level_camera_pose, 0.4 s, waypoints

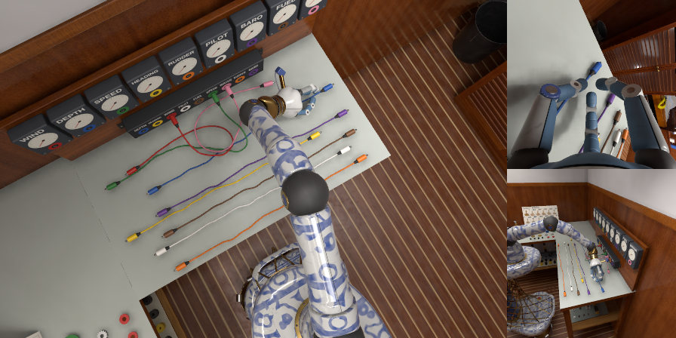R 172 1126 435, 70 57 43, 69 -42 -58, 16, tips 0 -16 147, 14 8 146, -14 8 147. Base. Camera 2018, 0 98 18, 100 0 0
R543782359570557543569458442016t500500500i500500500m500500500 B500500500

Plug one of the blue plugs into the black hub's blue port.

R550788363571557542569458441016i501500500
